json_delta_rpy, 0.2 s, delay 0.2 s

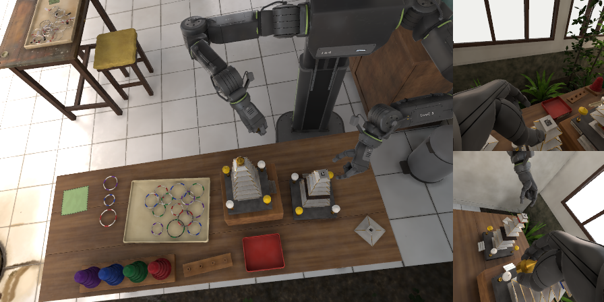R 413 -314 1188, 0 1 -100, 73 68 1, 18, tips 12 24 104, 20 54 105, 6 55 105, -9 36 47, -18 35 43. L 550 -66 1151, 3 -64 -77, -100 -5 0, 29, tips 12 -11 105, 12 -67 106, 6 -37 62, -8 -34 55, -18 -33 50. Base. Camera 896 -281 2073, -41 -14 -90, -3 99 -14

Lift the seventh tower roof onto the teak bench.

{"right": {"position": {"x": -14.2, "y": -19.3, "z": -3.6}, "rotation": {"roll": -0.1, "pitch": 0.2, "yaw": -4.2}, "grip": 0.04}}
